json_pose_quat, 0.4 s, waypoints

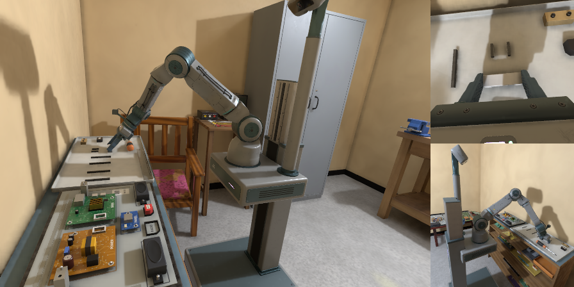R 618 -299 25, 65 0 -76, 0 -100 0, 65. Base. Camera 574 871 417, -38 -88 -30, -93 37 9
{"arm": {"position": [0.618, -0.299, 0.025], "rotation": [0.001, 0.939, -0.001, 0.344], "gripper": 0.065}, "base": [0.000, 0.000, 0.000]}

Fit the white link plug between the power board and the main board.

{"arm": {"position": [0.618, -0.298, 0.047], "gripper": 0.054}}
